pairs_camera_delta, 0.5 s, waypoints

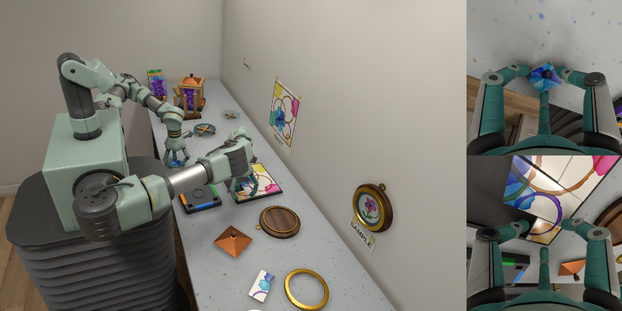R 35 152 1241, 2 91 41, 38 37 -85, 60, tips 0 -36 145, 34 20 146, -33 19 146. L -262 32 1401, -6 81 58, 97 18 -14, 50, tips 0 30 146, 30 -18 146, -30 -17 146. Base. Camera 876, 6 -81 -59

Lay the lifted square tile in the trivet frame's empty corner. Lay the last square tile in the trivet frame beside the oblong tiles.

R: position x=+4 y=+6 z=-7 rotation rx=-0.1 ry=+0.0 rz=+0.0 grip=+1 thumb thumb_x=+0 thumb_y=+1 thumb_z=+1 index index_x=+1 index_y=+0 index_z=+0 middle middle_x=+0 middle_y=+0 middle_z=+0 | L: position x=+0 y=+1 z=+1 rotation rx=+0.0 ry=+0.1 rz=+0.0 grip=-15 thumb thumb_x=+0 thumb_y=-5 thumb_z=-2 index index_x=-8 index_y=+4 index_z=-2 middle middle_x=+8 middle_y=+5 middle_z=-2 | base forward=+0 left=+0 turn_left=+0.0
